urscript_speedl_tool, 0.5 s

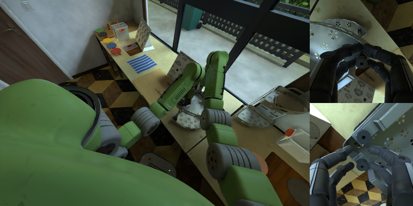R 310 574 456, 0 100 0, -12 0 -99, 29, tips 18 -23 147, 18 22 146, -18 23 147, -18 -23 146. L 176 577 364, 0 100 -1, -98 1 21, 0, tips 18 9 143, 18 -4 141, -18 -16 146, -18 19 146. Base. Camera 897, 0 85 53, 100 0 0

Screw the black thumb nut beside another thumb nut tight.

speedl(in_tool([-0.020, -0.029, 0.001, 0.00, 0.01, -1.98]), a=5) # right
rq_move(196) # right
set_thumb([0.000, 0.000, 0.000]) # right
set_index([0.000, 0.000, 0.000]) # right
set_middle([0.000, 0.000, 0.000]) # right
set_ring([0.000, 0.000, 0.000]) # right
speedl(in_tool([-0.014, 0.029, -0.002, -0.01, 0.00, 2.02]), a=5) # left
rq_move(255) # left
set_thumb([0.000, -0.014, -0.007]) # left
set_index([0.000, 0.021, -0.012]) # left
set_middle([0.000, 0.016, -0.011]) # left
set_ring([0.000, -0.020, -0.010]) # left
set_base([0.000, 0.000, 0.000])
